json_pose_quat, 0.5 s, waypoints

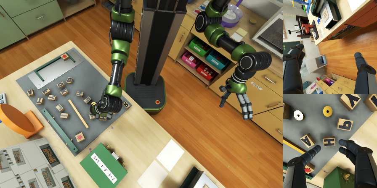R 468 -343 69, 0 0 -100, 10 100 0, 46, tips 0 -32 145, 12 31 147, -12 31 146. L 495 295 301, 77 14 -62, -61 -9 -78, 126, tips 0 75 145, 12 -74 147, -12 -74 147. Base. Camera 679 -203 869, -41 10 -91, 2 99 10
{"right": {"position": [0.468, -0.343, 0.069], "rotation": [0.002, 0.048, 0.999, -0.002], "gripper": 0.046, "thumb": [0.000, -0.032, 0.145], "index": [0.012, 0.031, 0.147], "middle": [-0.012, 0.031, 0.146]}, "left": {"position": [0.495, 0.295, 0.301], "rotation": [0.335, -0.686, 0.583, -0.278], "gripper": 0.126, "thumb": [0.000, 0.075, 0.145], "index": [0.012, -0.074, 0.147], "middle": [-0.012, -0.074, 0.147]}, "base": [0.000, 0.000, 0.000]}

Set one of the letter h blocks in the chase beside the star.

{"right": {"position": [0.469, -0.345, 0.051], "rotation": [0.002, 0.052, 0.999, -0.002], "index": [0.012, 0.030, 0.147], "middle": [-0.012, 0.030, 0.147]}}
